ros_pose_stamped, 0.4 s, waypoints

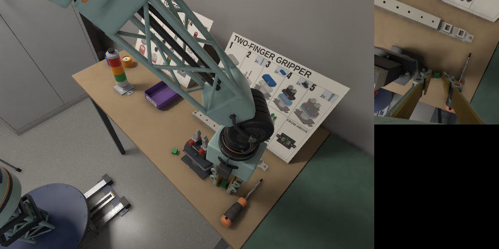R 683 -614 28, 0 0 -100, 22 -97 0, 36. Base. Camera 428 -722 687, 40 44 -80, 73 -69 -1
pose: {position: {x: 0.6832, y: -0.6143, z: 0.0285}, orientation: {x: -0.994, y: -0.112, z: 0.001, w: 0.001}}
gripper: {position: 0.0357}
base: {forward: 0.0000, left: 0.0000, turn_left: 0.000}

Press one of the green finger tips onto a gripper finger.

pose: {position: {x: 0.6831, y: -0.6147, z: 0.0269}, orientation: {x: -0.994, y: -0.112, z: 0.000, w: 0.000}}
gripper: {position: 0.0000}
base: {forward: -0.0001, left: 0.0000, turn_left: 0.000}
